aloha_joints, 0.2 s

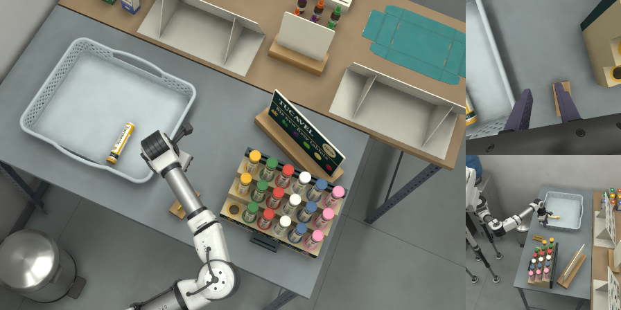R joints 61 106 -85 103 -91 88 60, 780 -104 1033, 24 -19 -95, -30 -95 11, 35. Torso joints 646. Base. Camera 244 -262 2494, 37 1 -93, 19 -98 7
[1.058, 1.851, -1.486, 1.793, -1.582, 1.539, 1.045, 0.31, 0.646, 0.000, 0.000, 0.000]

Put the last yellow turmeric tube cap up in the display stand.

[1.026, 1.855, -1.504, 1.784, -1.595, 1.537, 0.882, 0.31, 0.646, 0.000, 0.000, 0.000]
